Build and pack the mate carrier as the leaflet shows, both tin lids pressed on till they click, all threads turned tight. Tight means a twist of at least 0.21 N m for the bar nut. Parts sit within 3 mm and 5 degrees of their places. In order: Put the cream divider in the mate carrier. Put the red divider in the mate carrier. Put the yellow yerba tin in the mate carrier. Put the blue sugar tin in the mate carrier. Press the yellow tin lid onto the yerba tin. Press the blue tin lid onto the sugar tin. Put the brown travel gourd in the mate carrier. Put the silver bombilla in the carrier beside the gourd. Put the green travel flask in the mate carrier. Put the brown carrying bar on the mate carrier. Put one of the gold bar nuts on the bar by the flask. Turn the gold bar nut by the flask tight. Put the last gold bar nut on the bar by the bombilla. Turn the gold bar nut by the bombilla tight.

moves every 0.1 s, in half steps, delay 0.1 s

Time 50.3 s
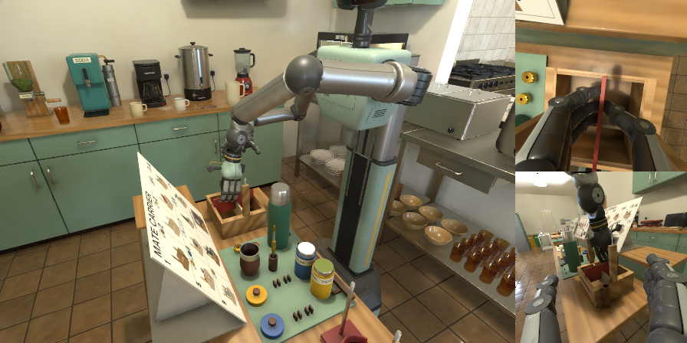C529 R484623522493503400400500507126t500425645i523574647m500574647r477574647e557611626 L472645465479596481454507588000t500510644i523492646m500492646r477492646e533531439

L504498500
hold
hold
hold
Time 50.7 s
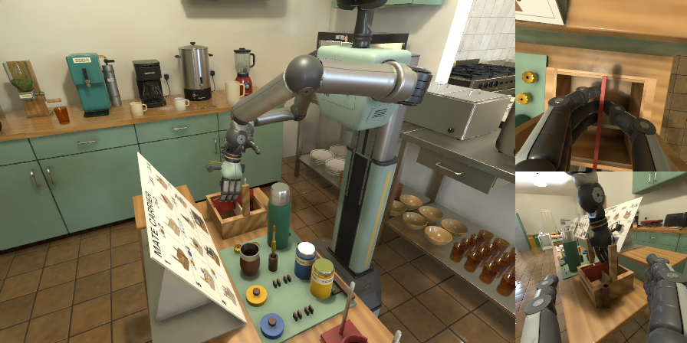C529 R484623522493503400400500507126t500425645i523574647m500574647r477574647e557611626 L472644465479596482454507588000t500510644i523492646m500492646r477492646e533531439

hold
hold
L504498500500500502500
L506498501500500504500e503506490
L506498501502500504500e504510483
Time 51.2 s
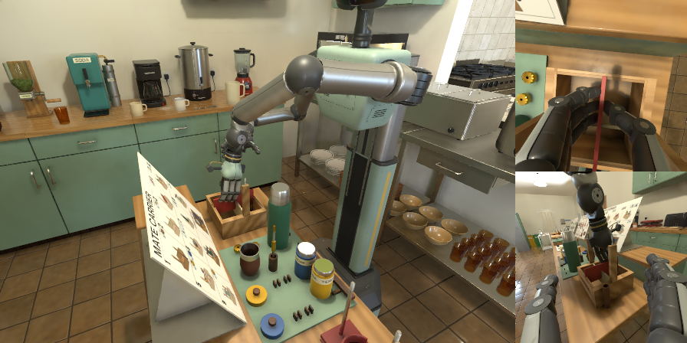C529 R484623522493503400400500507126t500425645i523574647m500574647r477574647e557611626 L472644465478596482454506588000t500510644i523492646m500492646r477492646e534531438

L506500499e501514490
Le501514492
hold
L504500500
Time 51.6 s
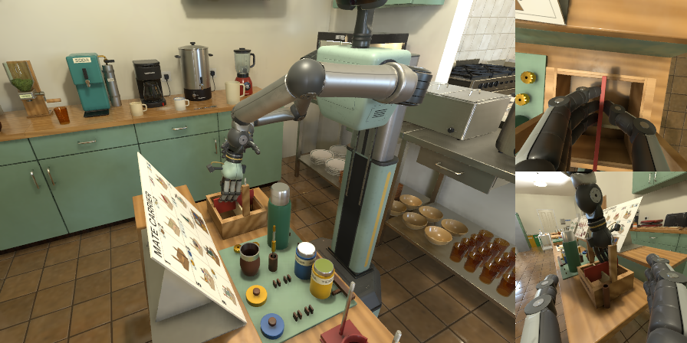C529 R484623522493503400400500507126t500425645i523574647m500574647r477574647e557611626 L472644465477596483454505588000t500510644i523492646m500492646r477492646e534533436

hold
L502500498
hold
hold
L500498498
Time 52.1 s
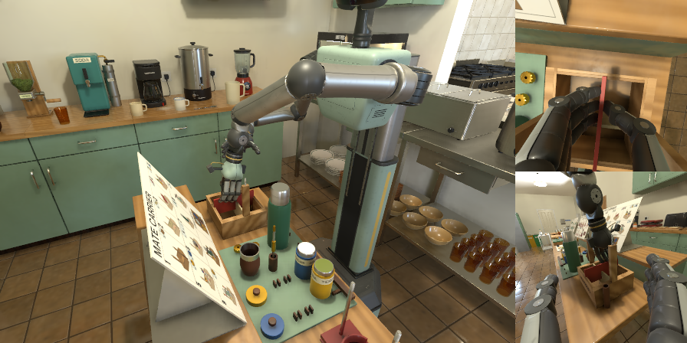C529 R484623522493503400400500507126t500425645i523574647m500574647r477574647e557611626 L472645465478596483454505589000t500510644i523492646m500492646r477492646e534533436

hold
L500498500
L500498502
hold
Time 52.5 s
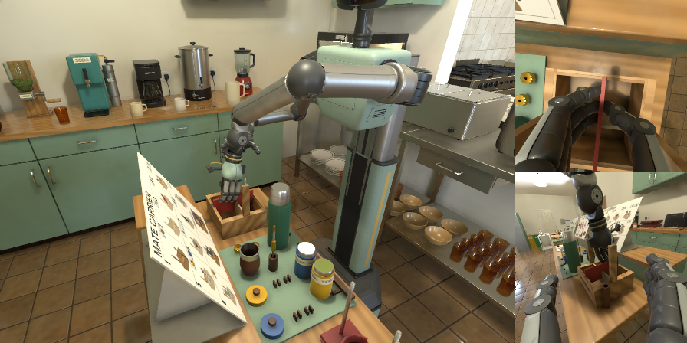C529 R484623522493503400400500507126t500425645i523574647m500574647r477574647e557611626 L471645465478596483454505588000t500510644i523492646m500492646r477492646e534534436

L502500502
L502500504
hold
L504498502
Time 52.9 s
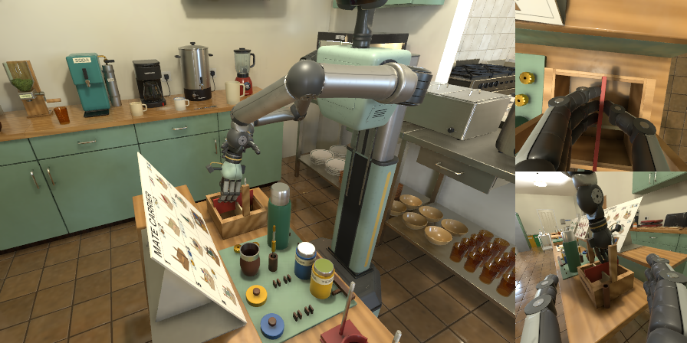C529 R484623522493503400400500507126t500425645i523574647m500574647r477574647e557611626 L471645465478596482454505589000t500510644i523492646m500492646r477492646e534534437

hold
L504498502
L504498502
L506498501
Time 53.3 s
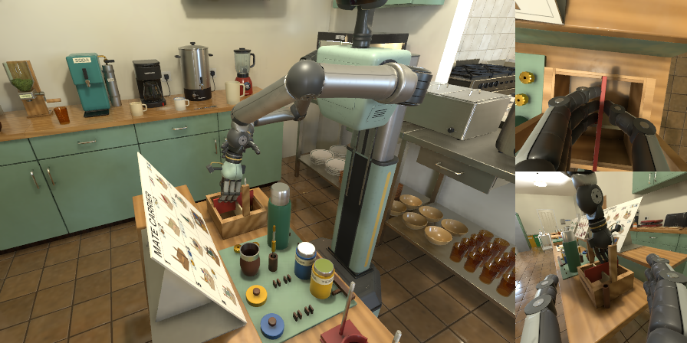C529 R484623522493503400400500507126t500425645i523574647m500574647r477574647e557611626 L472645465478596482454505589000t500510644i523492646m500492646r477491646e534534437

hold
L504500500
L504502498
L502504498
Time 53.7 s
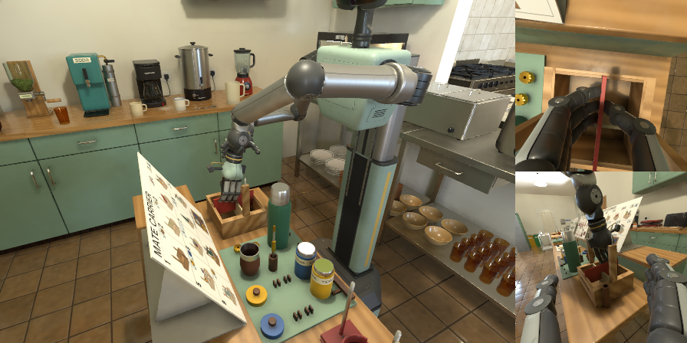C529 R484623522493503400400500507126t500425645i523574647m500574647r477574647e557611626 L472645465477596483454505589000t500510645i523492646m500492646r477492646e534534436

L502506500
L502508500
L502510500
L502510500
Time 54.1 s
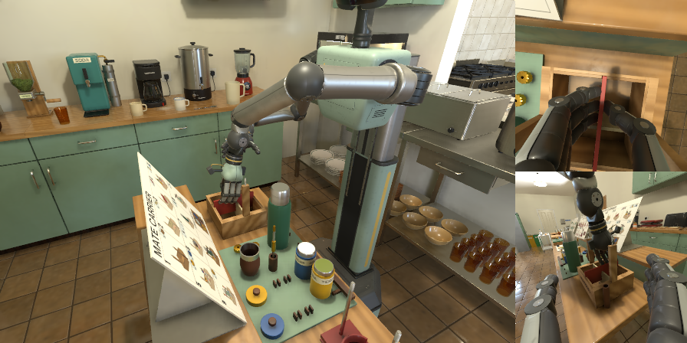C529 R484623522493503400400500507126t500425645i523574647m500574647r477574647e557611626 L472647465478596483454505589000t500510645i523492646m500492646r477492646e534535437

L502508500
L502508500
L502510500
L504512500
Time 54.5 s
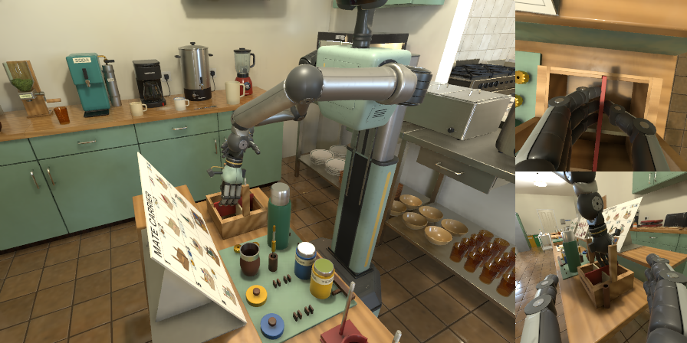C529 R484623522493503400400500507126t500425645i523574647m500574647r477574647e557611626 L472650465477596483454505588000t500510645i523492646m500492646r477492646e533537437

L504510500
L502508500
L502508500
L504508500e500516498
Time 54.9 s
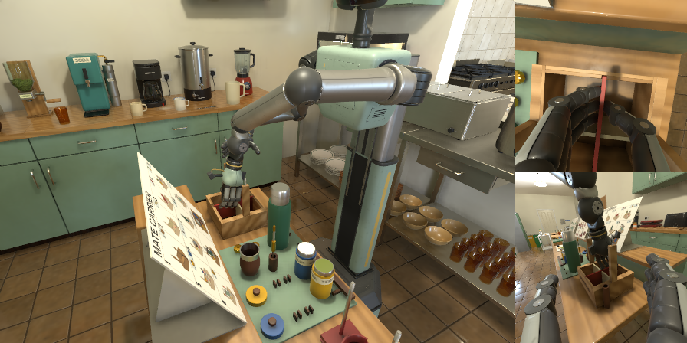C529 R484623522493503400400500507126t500425645i523574647m500574647r477574647e557611626 L472652465477596483454505588000t500510645i523492646m500492646r477492646e533539437

Le500514498
L502502500
hold
hold
